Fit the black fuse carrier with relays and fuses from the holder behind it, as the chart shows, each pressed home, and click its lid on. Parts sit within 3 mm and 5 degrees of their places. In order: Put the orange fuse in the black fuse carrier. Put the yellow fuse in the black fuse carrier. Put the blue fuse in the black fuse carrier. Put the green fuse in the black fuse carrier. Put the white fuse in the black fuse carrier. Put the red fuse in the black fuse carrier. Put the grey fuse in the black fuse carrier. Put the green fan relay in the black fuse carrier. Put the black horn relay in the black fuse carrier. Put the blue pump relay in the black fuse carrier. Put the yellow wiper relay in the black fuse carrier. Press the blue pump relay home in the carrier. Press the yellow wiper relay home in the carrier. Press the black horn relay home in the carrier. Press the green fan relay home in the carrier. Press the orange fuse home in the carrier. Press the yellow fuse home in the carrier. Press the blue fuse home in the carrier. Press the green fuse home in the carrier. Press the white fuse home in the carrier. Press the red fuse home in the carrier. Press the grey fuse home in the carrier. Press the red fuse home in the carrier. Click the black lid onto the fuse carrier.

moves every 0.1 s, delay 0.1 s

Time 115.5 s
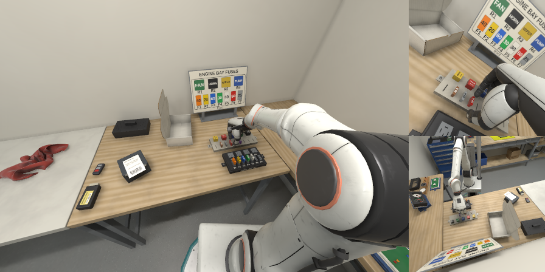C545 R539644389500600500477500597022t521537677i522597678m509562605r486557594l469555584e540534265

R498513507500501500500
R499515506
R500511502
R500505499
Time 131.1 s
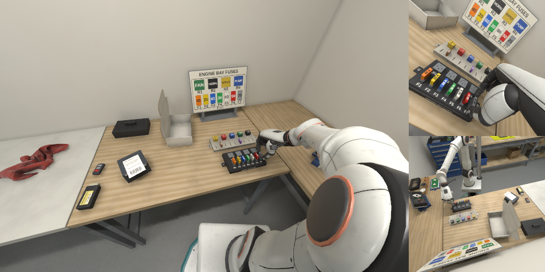C545 R574641362500600500477500597018t521542677i521600678m509563592r485559582l469558574e535534252

R491482524i500498500m500500509r500500506l500499505
R486488537t500499500i500496500m500499508r500500504l501499503
R484495545t500499500i500496500m500498505r500500503l501500502
R482499550m499500503r500500503l501500502
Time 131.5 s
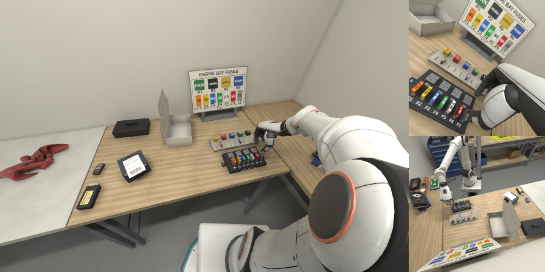C545 R569635375500600499477501597022t521537676i521599678m509562603r486558589l469556580e539534259

R481500550m499501502r500500503l501500502
R482500549r500500503l500500503
R482500549
R483506545m500500501
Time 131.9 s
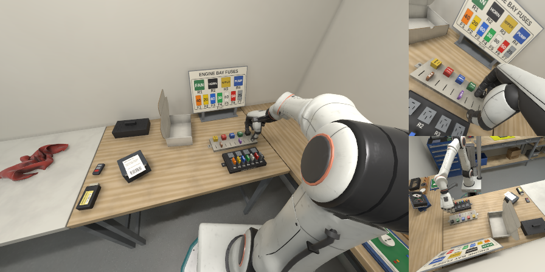C545 R561635396500600498477502597022t521536676i522597678m509562605r486557593l469556583e544536275

R486514538l501499501
R491519523
R497518508
R500510500
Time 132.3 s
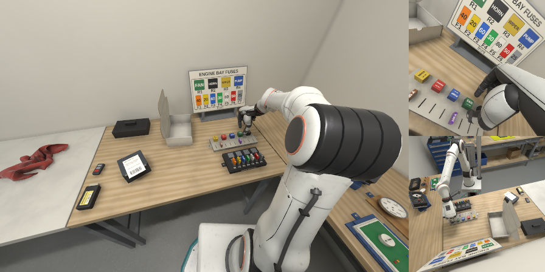C545 R556641410500600498477502597022t521536676i522597678m509562605r486557594l470555585e546539285

R501504499
hold
hold
hold
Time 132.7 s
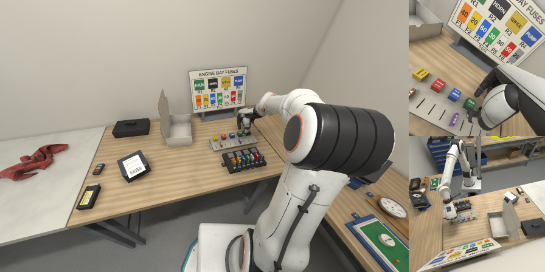C545 R556643410500600500477500597022t521536676i522597678m509562605r486557594l470555585e546539286

hold
R500499498
R500498498
hold
hold
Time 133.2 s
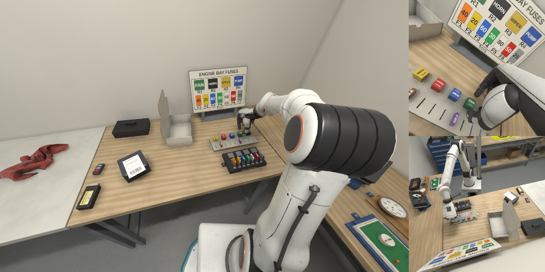C545 R556643410500600500477500597022t521536676i522597678m509562605r486557594l470555585e546539285

hold
R498503504
R497508507
R498511505
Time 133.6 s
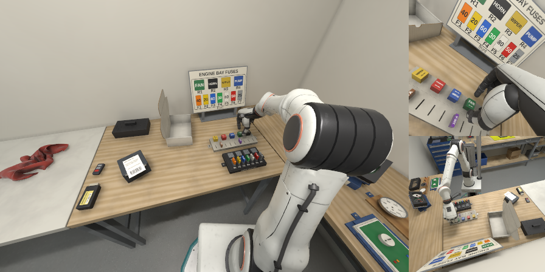C545 R555645412500600499477501597022t521536676i522597678m509562605r486557594l470555585e546540288

R500510502
R500509500
R500507499
hold
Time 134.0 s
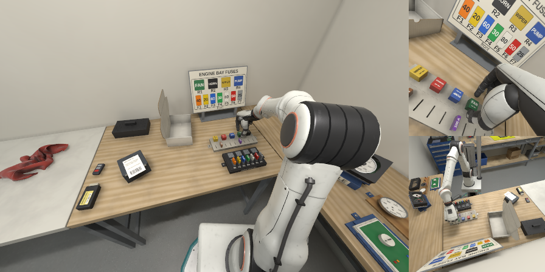C545 R555649412500600500477500597022t521536676i522597678m509562605r486557594l470555585e547541290

hold
hold
Rt500504500i500495500
hold
Rt500504500i500495500
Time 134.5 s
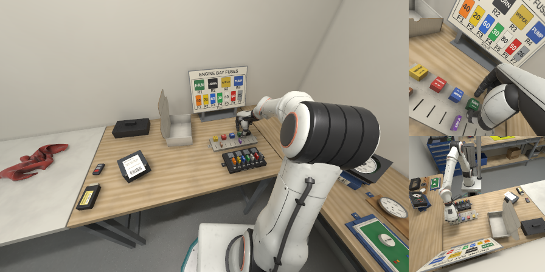C545 R555649412500600500477500597019t521538676i522595678m509562605r486557594l470555585e547541290

Rt500504500i500495500
Rt500499500i500495500
Ri500495500
Ri500494500
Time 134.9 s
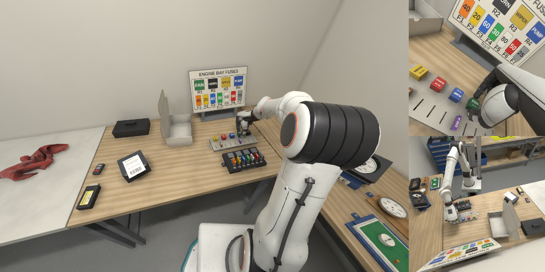C545 R555649412500600500477500597015t521540677i522589678m509562605r486557594l470555585e547541290

Ri500494500
Ri500494500
Rt501509498i501492497m500500499l500500499
Rt503526493i504478491m500500496r500500496l500501497
